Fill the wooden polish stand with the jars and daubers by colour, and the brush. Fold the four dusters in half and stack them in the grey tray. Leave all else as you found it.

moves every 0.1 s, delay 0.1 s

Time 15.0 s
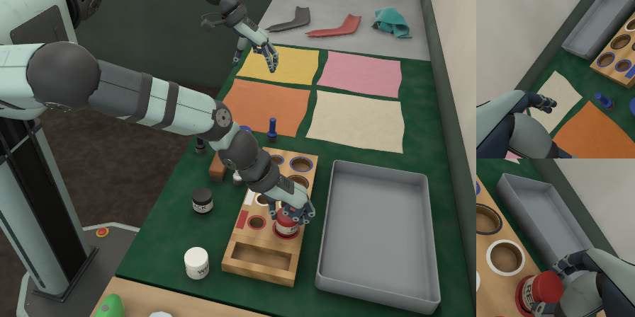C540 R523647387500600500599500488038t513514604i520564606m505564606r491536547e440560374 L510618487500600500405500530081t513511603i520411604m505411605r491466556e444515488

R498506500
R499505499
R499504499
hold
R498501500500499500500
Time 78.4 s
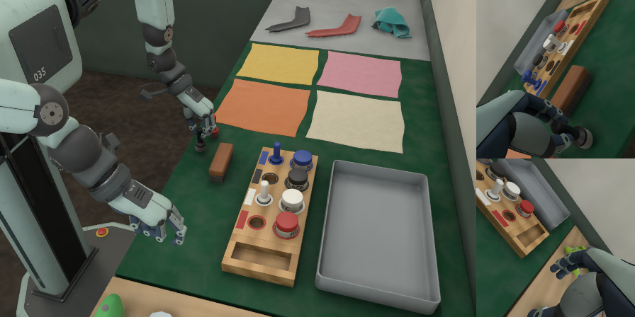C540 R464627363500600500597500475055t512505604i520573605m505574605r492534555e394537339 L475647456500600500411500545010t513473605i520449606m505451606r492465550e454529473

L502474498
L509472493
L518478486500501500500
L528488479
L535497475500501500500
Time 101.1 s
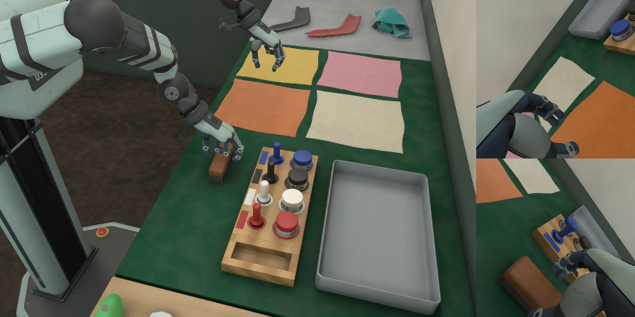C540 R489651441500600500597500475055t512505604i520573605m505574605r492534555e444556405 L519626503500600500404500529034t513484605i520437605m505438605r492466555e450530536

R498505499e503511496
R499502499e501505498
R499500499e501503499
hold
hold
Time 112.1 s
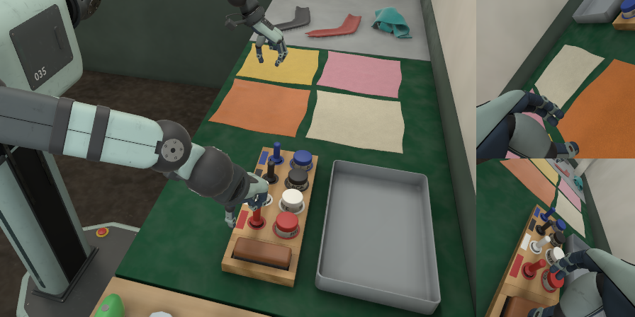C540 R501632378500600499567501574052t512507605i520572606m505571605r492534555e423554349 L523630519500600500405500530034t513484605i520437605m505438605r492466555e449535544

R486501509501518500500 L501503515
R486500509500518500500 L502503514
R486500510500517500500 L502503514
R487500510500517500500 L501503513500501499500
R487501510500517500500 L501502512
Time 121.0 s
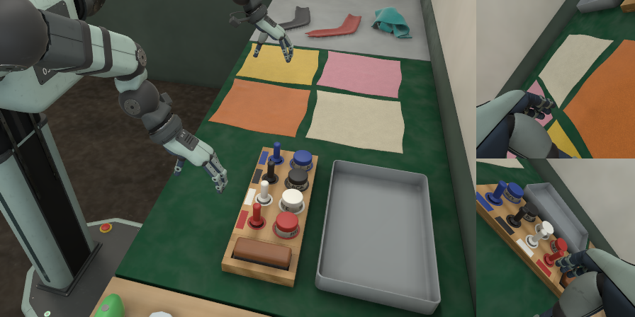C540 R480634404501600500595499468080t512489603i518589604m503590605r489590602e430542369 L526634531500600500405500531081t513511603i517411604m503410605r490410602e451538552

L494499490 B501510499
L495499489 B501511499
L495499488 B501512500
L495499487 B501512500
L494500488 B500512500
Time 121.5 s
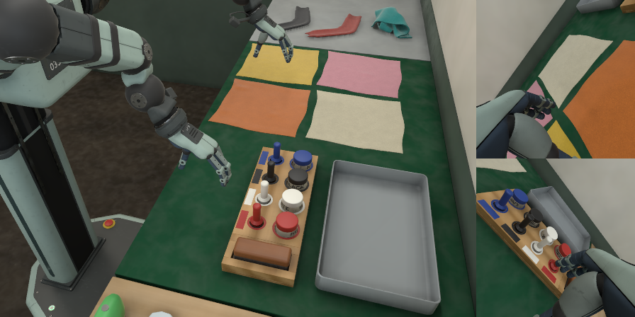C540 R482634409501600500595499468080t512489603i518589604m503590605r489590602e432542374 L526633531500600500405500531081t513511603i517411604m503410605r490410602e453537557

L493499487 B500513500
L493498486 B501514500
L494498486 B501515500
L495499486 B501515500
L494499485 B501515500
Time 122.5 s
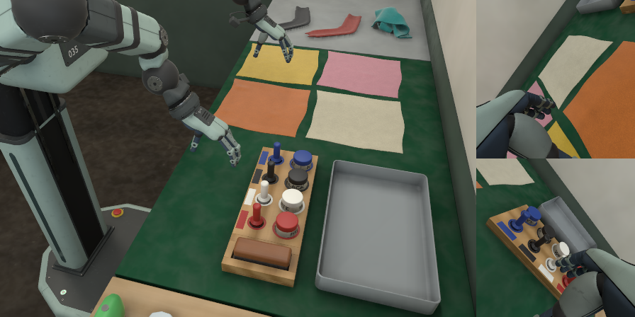C540 R487634423501600500595499468080t512489603i518589604m503590605r489590602e437542389 L526633530501600500405501531081t513511603i517411604m503410605r490410602e461534565

L493499483 B502517500
L493499483 B502517500
L493498483 B501517500
L492499482 B501518500
L492499483e506499490 B501518500
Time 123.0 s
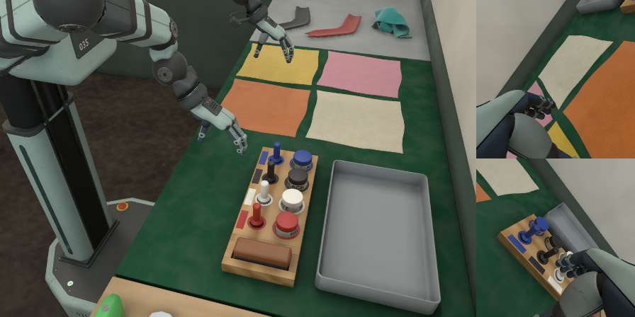C540 R490634431501600500595499468080t512489603i518589604m503590605r489590602e440542397 L526634530500600500405500531081t513511603i517411604m503410605r490410602e466532568

L492499483e506499490 B501518499
L493499483e506498488 B501518499
L493499482e506498486 B501518500
L493499482e506498485 B501518500
L492499483e505498485 B501518500
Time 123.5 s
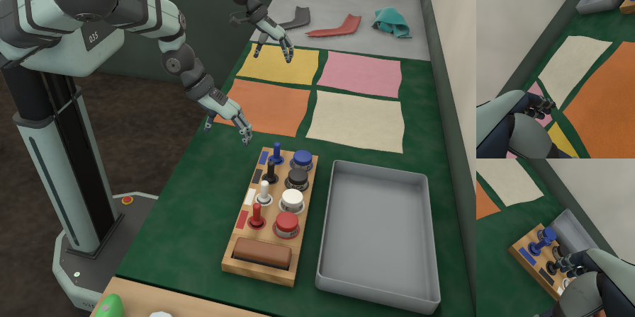C540 R494634441501600500595499468080t512489603i518589604m503590605r489590602e444542408 L526634530500600500405500531081t513511603i517411604m503410605r490410602e473530572

L492499483e505498485 B501518500
L493499483e505498485 B501517500
L493499483e505498484 B502517500
L493499483e504498484 B502518500
L493499483e504499484 B501518499
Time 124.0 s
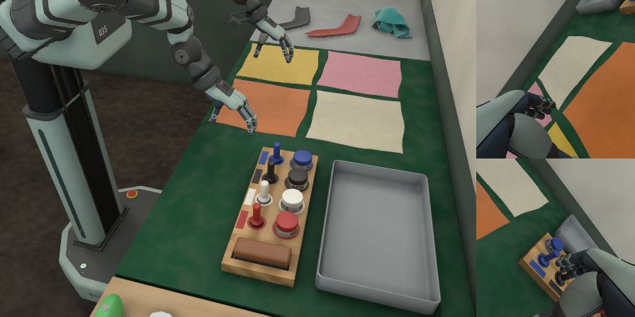C540 R497634450501600500595499468080t512489603i518589604m503590605r489590602e448542417 L526634529500600500405500532081t513511603i517411604m503410605r490410602e478529573

L493499484e504499484 B501517499
L492499484e504499483 B501517500
L492499483e503499483 B501517500
R499500500 L494499484e503500483 B501516500
L494499485e502500484 B501516500
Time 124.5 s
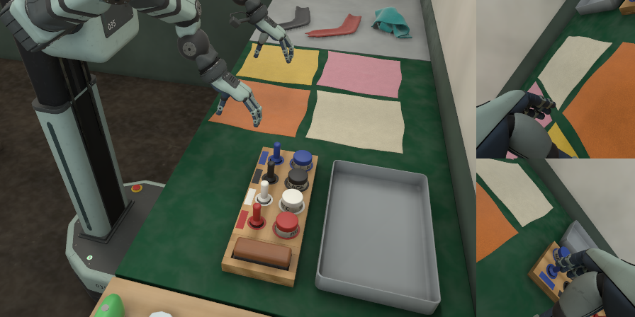C540 R500634458501600500595499468080t512489603i518589604m503590605r489590602e450542423 L526634529500600500405500532081t513511603i517411604m503410605r490410602e482528573

L494499485e502500484 B501516500
L493499486e502500484 B501515500
L493499486e502500485 B501515500
L494499486e501501485 B501514499
L495499486e501501486 B501514499
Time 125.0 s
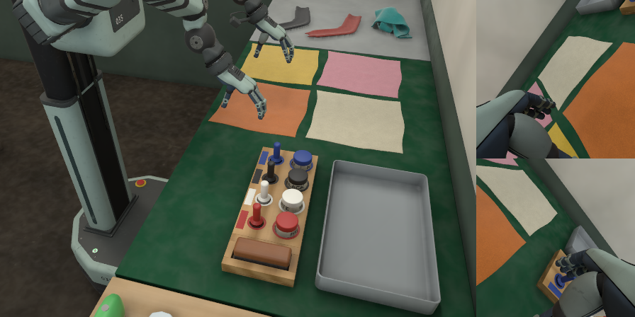C540 R503634465501600500595499468080t512489603i518589604m503590605r489590602e453542431 L526634529500600500405500532081t513511603i517411604m503410605r490410602e485527572

L495499487e501501486 B501513500
L494499487e500501487 B501513500
L494499489e500501487 B501513500
L494499489e500501488 B500512500
L495499489e500502488 B500511500
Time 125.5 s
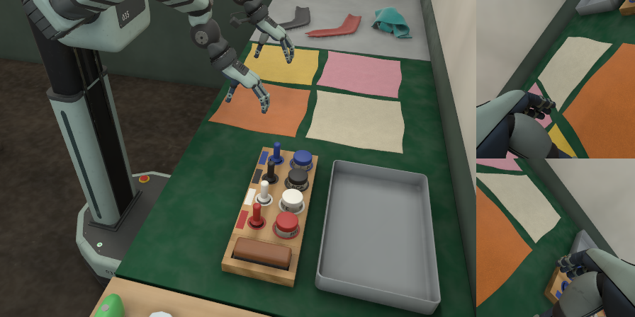C540 R506634472501600500595499468080t512489603i518589604m503590605r489590602e456542439 L526633529500600500405500532081t513511603i517411604m503410605r490410602e488526572

L495500490e500502489 B501511500
L495499490e500502490 B501511500
L496500491e500502491 B501510500
L496500492e500502491 B501509500
L496499492e500501492 B501508500
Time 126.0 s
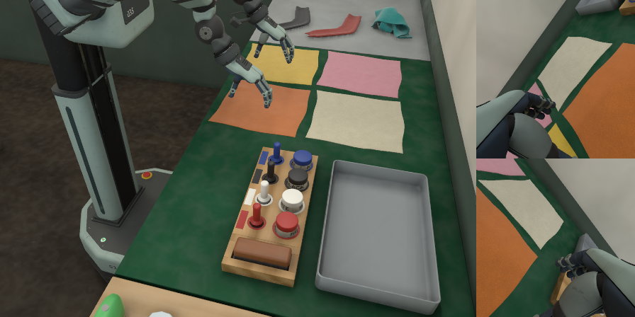C540 R508634478501600500595499468080t512489603i518589604m503590605r489590602e458542444 L526634529500600500405500532081t513511603i517411604m503410605r490410602e489527572

L497498493e500501493 B500507500
L496499493e500502493 B500507500
L496499494e500502494 B500506499
L497499495e500502495 B500506499
L498499496e500502495 B500505500
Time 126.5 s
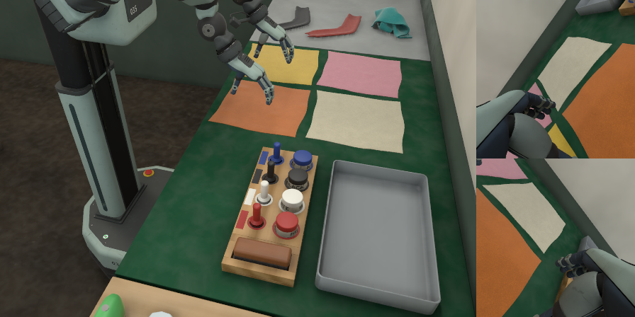C540 R509634481501600500595499467080t512489603i518589604m503590605r489590602e459542447 L526634528500600500405500532081t513511603i517411604m503410605r490410602e490527572

L498500497e501502496 B501504500
L498500498e501502496 B501503500
L498499497e501502497 B500503500
L498499498e501502498
Le501502499
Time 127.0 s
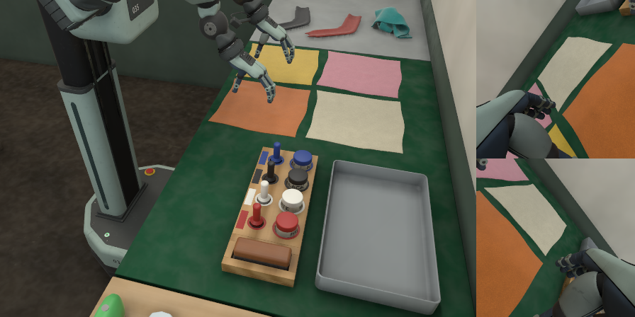C540 R510634482501600500595499467080t512489603i518589604m503590605r489590602e460542449 L526634528500600500405500532081t513511603i517411604m503410605r490410602e490527572

hold
hold
hold
hold
hold
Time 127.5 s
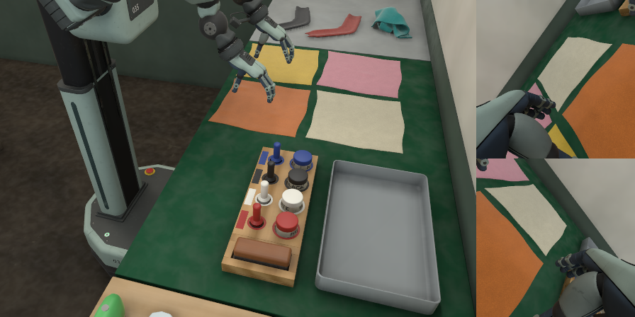C540 R510634483501600500595499468080t512489603i518589604m503590605r489590602e460542449 L526634528500600500405500532081t513511603i517411604m503410605r490410602e490527572

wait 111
Rt500503501 Lt500497501i500503501r500501500
R499501501t500508501i500497501m500496500r500496500 L499501501t500492501i500506501m500504500r500504500
R499503502t500509501i500493501m500492500r500492500 L499503501t500491501i500509501m500507500r500508500
R500505502i500490501m500490500r500490500 L499506502i500507500m500510500r500510500
R500507503t500505500i500490500m500489500r500490500 L499508503t500495500i500505500m500511500r500505500
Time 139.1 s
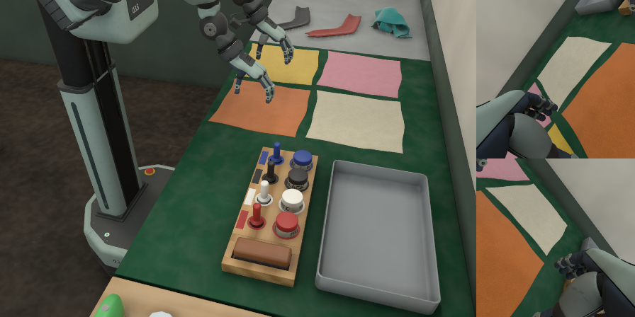C540 R509635483501600500595499467074t512497604i517584606m503585605r489585602e460542449 L526635528500600500405500532073t513503604i517419605m503415605r490416602e491527572

R500510503t500505500i500496500m500495500r500495500 L499510503t500495500i500505500m500505500r500505500
R500511504500499500500t500502500i500501500m499500500r500496500 L499511504t500498500i500501500m501500500r500504500
R500513504t501512500i500495500m500498500 L500513504t500488500i500507500m500502500
R500515505t500501500i500499500m500498500r500499500 L500515504t500499500i500501500m500502500r500501500
R500517505t500505500i500498500r500499500 L499518505t500492500i500504500m500503500r500501500
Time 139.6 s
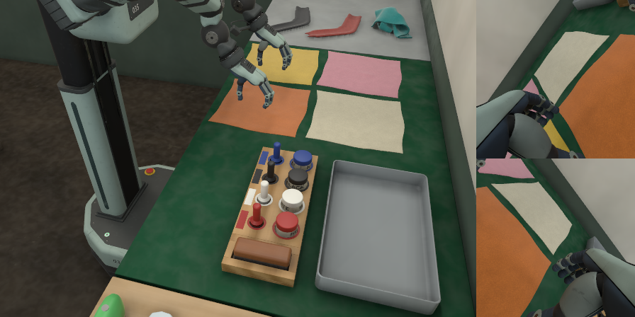C540 R510642485500600500595500468056t513507605i517575605m503577605r489576602e464547451 L526642530500600500405500532056t513493605i517426605m503423605r490424602e494532571

R501519505t500496500 L499520505500499500500t500504500i501498500m500501500
R500520505 L499521504
R500520504500499500500 L499520503
R499518502 L499519503i500499500
R499516501 L499517501
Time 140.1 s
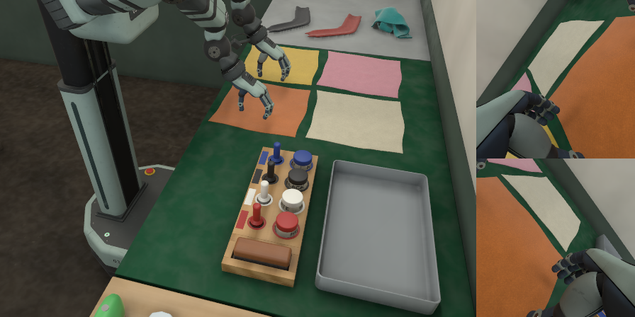C540 R511651487500600500595500469060t513504605i517576606m503576605r489576602e468553454 L526652532500600500405500531060t513496605i518424605m503424605r490424602e498539568

R499514501 L499514500
R499512500 L499512501
R499509500 L499510501
R499508500 L499508500
R499506500e501508498 L499506500
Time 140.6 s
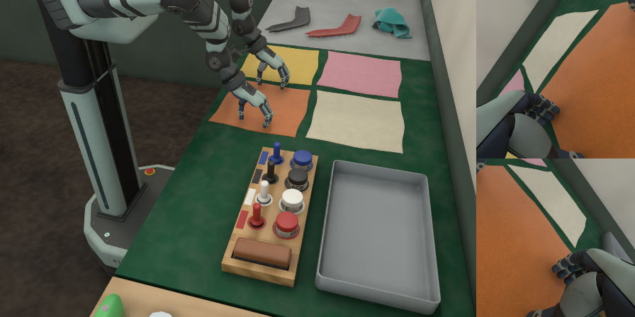C540 R511658487500600500595500469060t513503605i517576606m503576605r489576602e470558455 L526659532500600500405500531060t513497605i518424605m503424605r490424602e501546566

R498504501e501508498 L499503500
L499502500
hold
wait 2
Rt500501500i500497500m500497500r500498500 Lt500497500i500503500m500502501r500502500
Rt500508500i500496500r500495500 Lt501487500i500507500m500504500r500506500
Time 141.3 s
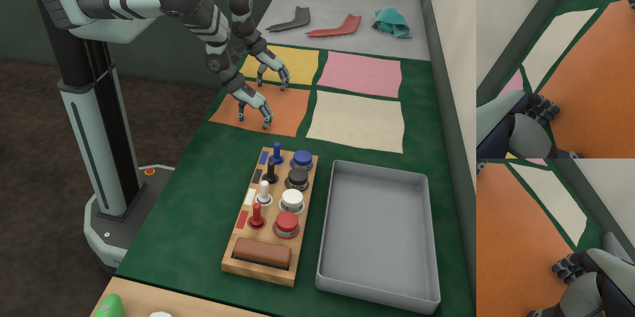C540 R511659487501600500595499469060t513504605i517576606m503576605r489576602e470561454 L526660532500600499405500531060t512497605i518424605m503425605r490424602e502547566

R499502500t501524498i500488500m500493500 L498502501t502473497i499515499m500508499
Rt503538492i500480498m501488499r500496500 Lt502465493i499519498m500512499r500506500
Rt504543487i500477496m501485498r500497500 Lt503463490i499519497m500514498r500506500
Rt504533487i500479495m500484497r500494500 Lt502478493i500514497m500513499r500508500
Rt498476505i500509501m500502501r500498500 Lt500498500i500507499r500510500
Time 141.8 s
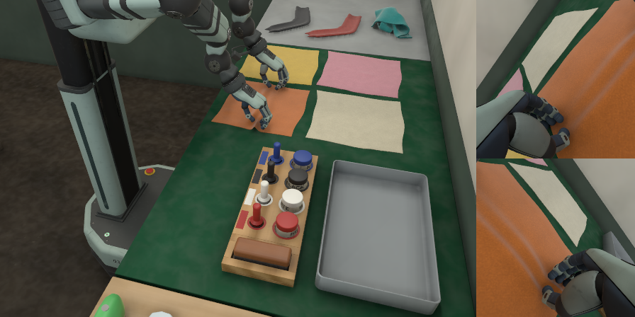C540 R511660487501600500595499469007t515541597i517557604m504564604r489570602e470561454 L526660532500600499405500531009t515462598i517445603m503436604r490433602e502547566

Rt497461509i500519502m500510502r500502500 L496501501t498526507i501488502m500498502r500501500
Rt497456506i500522501m500511502 Lt497530507i501483503m500491502r500495500
Rt499472502i500519500m500508501 Lt498527505i501482502m500486502r500490500
Rt499489500i500504500m500497500r500495500 Lt499507501i500496501m500497502r500501500
Rt500498500m500499500r500499500 Lt500506501i500496501m500496502r500501500
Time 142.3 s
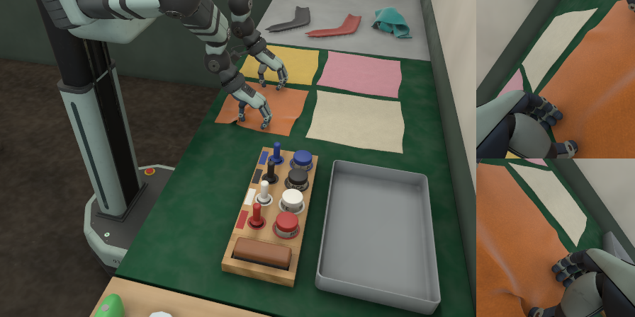C540 R511659487501600500595499469054t513507604i518577605m503569605r489571602e470561454 L526660532500600499405501531037t513484604i518435605m503434605r490432602e502547566

Rt501520498i500484500m500495500r500497500 Lt500508500i500496500m500494501r499500500
Rt503537490i500477497m500491498r500499500 Lt500508500i500494500
Rt504544485i500474495m500487497r500497500 Lt500509500i500494500m500492501r500497500
Rt503531488i499479495m500486497r500494500 Li500496500
Rt500507498i500489498m500490499r500491500 Lt500507500
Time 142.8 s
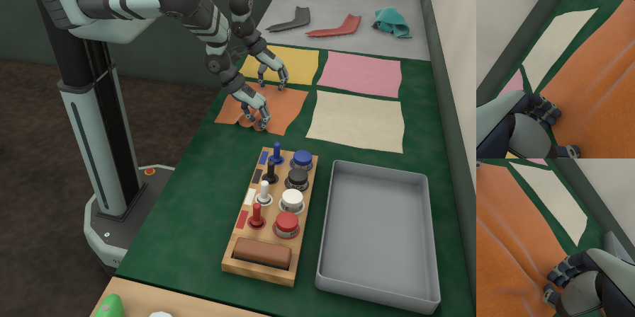C540 R511660487500600500595500469001t515542596i518553603m503559603r489566602e470561454 L526660532500600499405500531043t513489604i518432605m503434605r489432602e502547566

Rt499494505i500496500m500495501r500489500 Lt500506500m500492501
Rt499492505i500498500m500499501r500493500 Lt500501500i500499500m500498500r500503500
Rt498484507i500504501m500506502r500501500 Lt501487499i500507500m500503500r500506500
Rt498477506i500511502m500512502r500509500 Lt502471495i500515498m500508499
Rt499477504i500514502m500513502r500510500 Lt504458486i499523495m500512497
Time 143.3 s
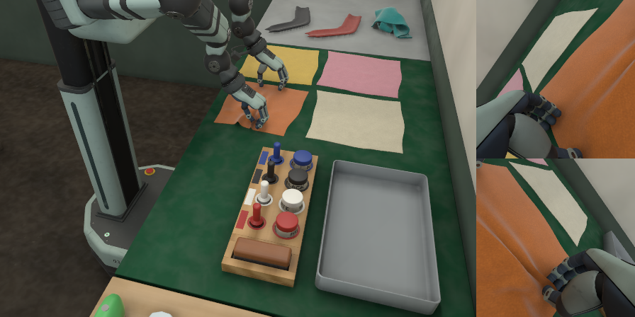C540 R511660487501600500595500469007t514533602i517552603m503554603r489557602e470561454 L526660532500600499405500531043t513489604i518432605m503434605r490435602e502547566

Rt499482502i500515502m500513502 Lt503465487i499522494m500512497r500504500
Rt500484501i500513501m500510501 Lt501485495i500513497m500509499r500507500
Rt500487501i500511501m500508501 Lt499503503i500505500m500504501r500509500
Rt500489500m500507501 Lt499508505i500503501m500503501r500508500
Rt500491500 Lt498509505i500502501r500507500
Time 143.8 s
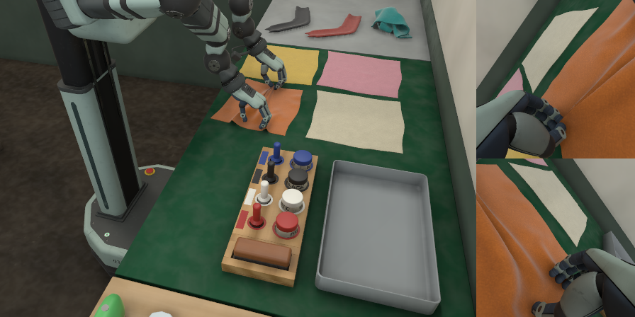C540 R511659487501600500595499469040t513514604i517566605m503567605r489566602e470561454 L526660532500600499405500531001t515460598i517447604m503445604r490444602e502547566

Rm500503501 Lt499509504r500505500
Rt500503500i500498500m500498500r500498500 Lt499506502i501499500m500501500r500502500
Rt500509500i500496500m500499500r500496500 Lt499509502i501495501m500496501r500495500
Rt502526496i500487498m500494499 Lt499514502i500491501m500491501r500491500
Rt504540488i500479495m500489498 Lt499515502i500489501m500490501r500491500
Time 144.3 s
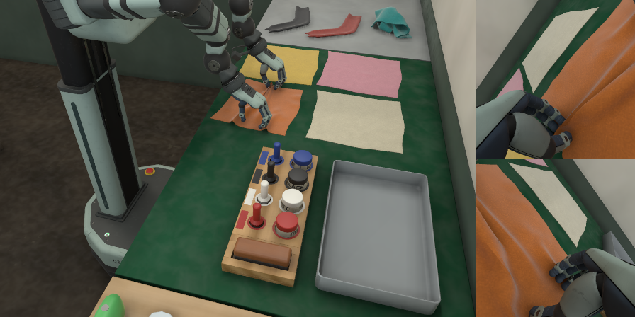C540 R511659487501600500595499469044t512510604i517566606m503567605r489564602e470561454 L526660532500600499405500531012t513471603i518447604m503446604r490447602e502547566

Rt505542482i500475492m500486496r500497500 Lt500515501i500488501m500491501r500491500
Rt503524489i500482494m500487497r500494500 L498502500501500500500t500514501i500489501m500493501
Rt497473507i500514503m500504502r500502500 Lt500513501i500491501m500494501
Rt497465509i499516503m500510504 Lt500512501i500491501
Rt497461507i499518503m500511503r500505500
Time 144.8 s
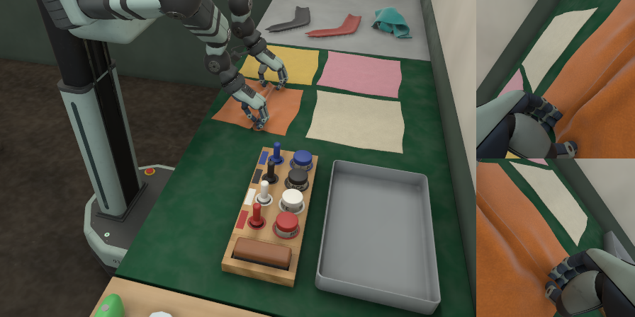C540 R511660487500600500595500469008t514534600i518553603m503556603r489560603e470561454 L526660532501600500405500531034t512484604i517438605m503436605r490436602e502547565

Rt499484502i499516502m500509502 Li501494500
Rt500491500i500509500m500506501 Lt500502500i501497500r500501500
Rt500497500i500508500m500505501 Lt501491499i500504500m500502500r500504500
Rt500498500 Lt501481496i500512498m500505499
Ri501502500 Lt503471492i499518497m500508498
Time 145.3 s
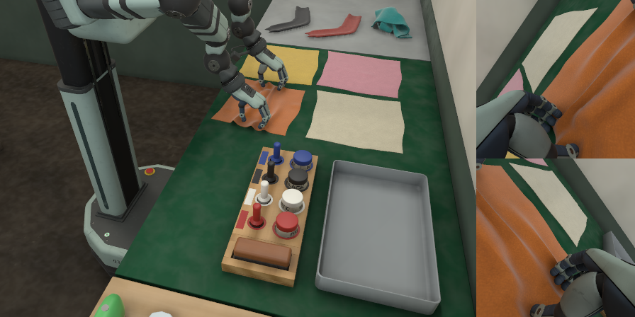C540 R511659487501600500595499469043t512511604i517570605m503563605r489564603e470561454 L526660532501600500405500531037t513485604i518434605m503435605r490438602e502547565

Rt500500501i501499501 Lt502474491i499518496m500508498r500502500
Ri501498501 Lt501490497i500510498m500505499r500504500
Rt500502500i501497500 L498501501t499503503i500504500m500502501r500505500
Rt500503500i500496500m500503501 Lt499508505i500501501r500505500
Rt500504500i500495500m500502501 Lt499508504i500500501r500504500
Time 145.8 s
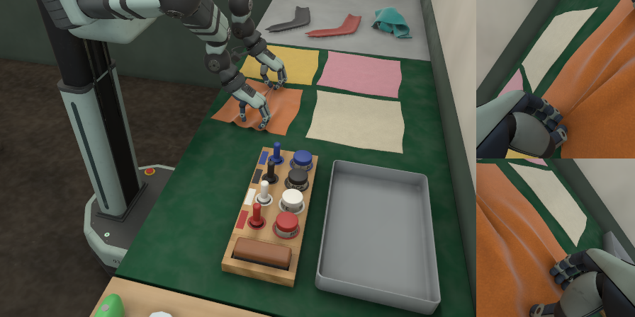C540 R511659487501600500595500469043t513511605i518569606m503565605r489564603e470560454 L526660532501600500405501531005t514463600i517447604m503444604r490444602e502547565

Ri500495500 Lm500501501r500504500
Rt500505499i500494499m500501501 Lt499504502r500504500
Rt500506499i500494499 Lt500504502
Rt500506499i500495499 Lt500504501i500499501
Rt500505500i500499500 Lr500501500
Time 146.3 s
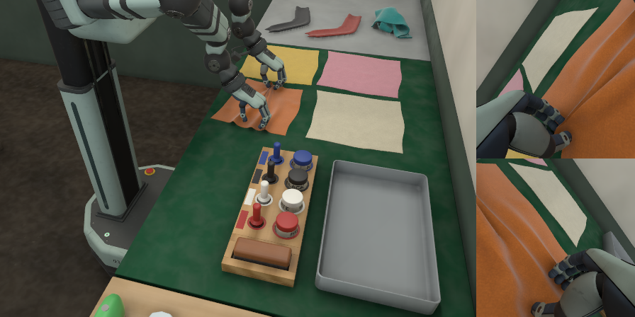C540 R511659487501600500595499469036t513515604i518563605m503565605r489564603e470560454 L526660532501600500405501531011t513469603i517447604m503445604r490449602e502547565

Ri500501500m500501501
Rm500500501
Ri500499500m500497500r500497500 Lt500503501
Rt501512498i500493499m500496499r500494500 Lt500506501i500496501m500498501r500495500
Rt502523493i499486497m500492498r500494500 Lt499509501i500493501m500496501r500491500
Rt503529490i499485496m500490497r500495500 Lt499510501i500492501m500495501r500491500
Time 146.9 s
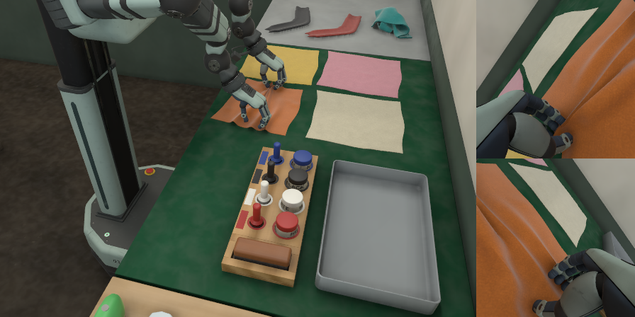C540 R511659487501600500595499469033t513517605i518561605m503564605r489562603e470560454 L526660532501600500405501531013t513472604i517447605m503445605r490449602e502547565

Rt501518494i500491498m500492498r500496500 Lt500510501i501491501m500494501r500493500
Rt498483505i501511503m500501502r500503500 Lt500510501i501491501
Rt498475506i501514503m500505502 Lt500510501i501491501m500494501
Rt498475505i501515503m500506503 Lt500509501i500491501
Rt499488502i501513502 Lt500508500i500493500
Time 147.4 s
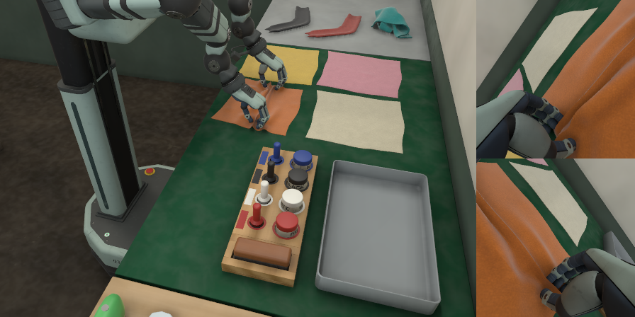C540 R511659487501600500595500469017t513527603i518555604m503558604r489559603e470561454 L526660532501600500405501531027t513480604i518441605m503440605r490439602e502547565

Rt500492501i500510501m500504502 Li500494500
Rt500500501i500503501m500500501r500498500 Lt500501500i500499500m500500501r500502500
Rt501507499i500497499m500499499r500495500 Lt500494500i500503500m500501500r500504500
Rt501514497i500492498m500497499r500493500 Lt502477495i500513498m500506499r500504500
Rt502521494i500488497m500495498 Lt504463486i499521494m500510497
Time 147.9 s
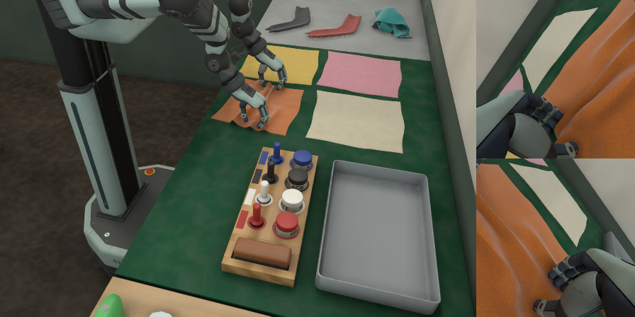C540 R511659487501600500595499469030t512518605i518561606m503559605r489559603e470560454 L526660532501600500405501531032t513484604i518438605m503440605r490441602e502547565

Rt502524492i499488497m500494498 Lt505460481i499523492m500513496r500503500
Rt504529487i499484495m500491497 Lt503475486i499517493m500512496r500505500
Rt503521489i499486495m500492498r500498500 Lt502485492i500512496m500508498r500505500
Rt502513494i500490497m500494499r500498500 Lt501490495i500510497m501506499r500505500
Rt501507497i500492498m500497500r500497500 Lt501496499i501507499m501504500
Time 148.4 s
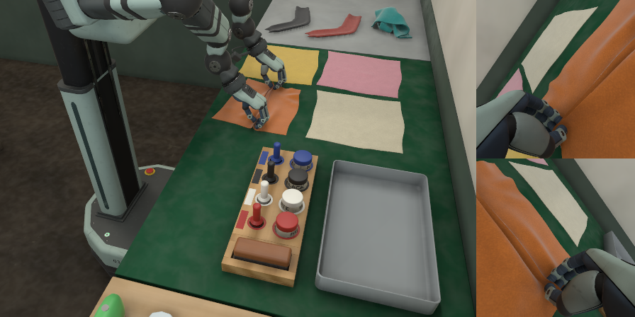C540 R511660487500600500595500469000t514540599i517550603m503551602r490553602e470561454 L526660532500600500405500531000t514461599i516449603m503448603r490447602e502547565

Rt501504500i500493499m500498501r500497500 Lt500498500i500506499r500503500
Rt500501501i500495499m500499501r500497500 Lt500500501i500505499m500503500r500503500
Rt500502500i500494499r500497500 Lt500497500i500506499m500504500
Rt501507497i500491497m500497499r500497500 Lt501488495i500511496m500507498
Rt501510496i499490497m500496499 Lt502480490i500515494m500509497r500501500
Rt503520488i499483493m500493497 Lt504473483i499520491m501512495r500502500
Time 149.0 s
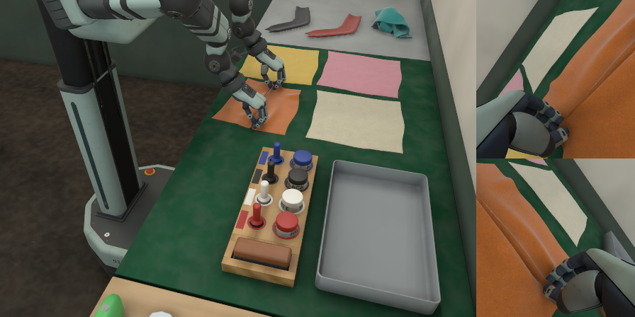C540 R511660487501600500595499469000t514539601i518549604m503549604r490547602e470561454 L526660532501600500405501531000t515463601i518450604m503449605r490452602e502547565

Rt504526483i499480491m501491496r500499500 Lt504473482i499521490
Rt504527482i499479490m501491496r500499500 Lt503472482m501512495
Rt504527482i498479490 Li498522489r500501500
Rt505527481i499478489m500491496r500498500 Lt504472481m500512494r500501500
Li499523489m500513494r500502500
Rt504527481i498477489
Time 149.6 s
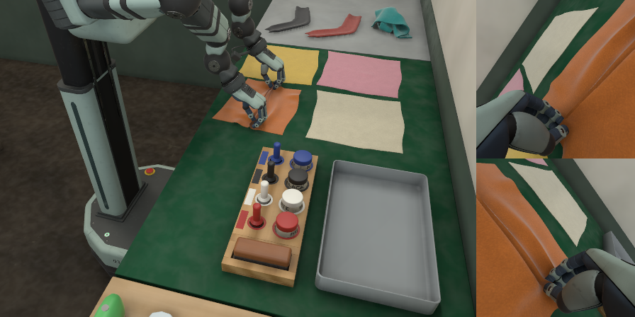C540 R511659487501600500595499469000t514540601i518549604m504547604r490546602e470561454 L526660532501600500405501531000t515461601i518450605m503450605r490454603e502547565

Rm501491496
Rr500499500 Lt503472481i498524489
Rt505528481m501491496
Lt503471481
Li499524488m503512494r500501500
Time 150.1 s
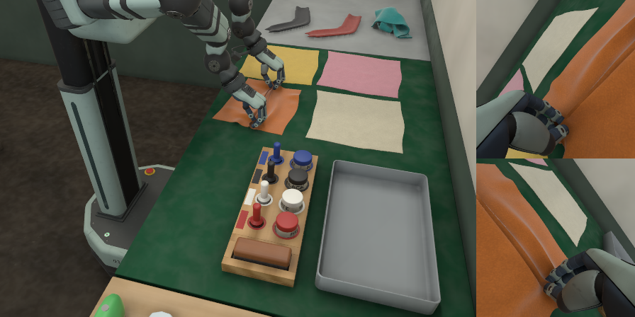C540 R511659487501600500595499469000t514540601i518549605m504546604r490544602e470561454 L526660532501600500405501531000t515461601i517450605m501451604r490456602e502547565

Ri499476488m500490495r500499500
R499500500t505529480 Lt504471480
R499498500t504528481
R498496500499500499500t503521488i499481492m501494497r500501500 Lm501513494
R498495501t501504498i500491497m501499499r500504500
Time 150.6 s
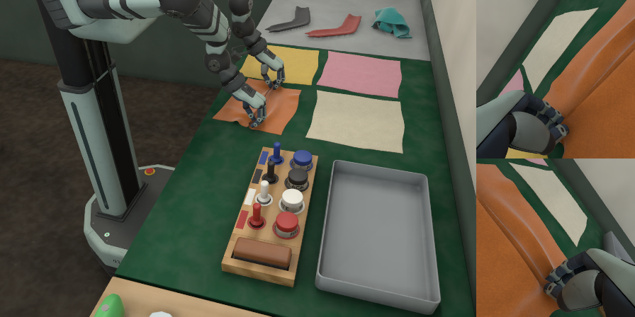C540 R511659487500600500595500469000t513540601i517549605m503546604r490543602e470560454 L526660532501600500405501531000t515461601i518450605m503451605r490457602e502547565

R497496502t499488503i500502500m500506501r500507500
R496497502500500499500t499489503i499500500m500503501r500505500
R495498502t498485503i499503500m500506501r500507500 Li499525488
R495499501500500499500t499493502i500502501m500502501r500503500
R495500502500500499500t500494500i500505500m500505500r500505500
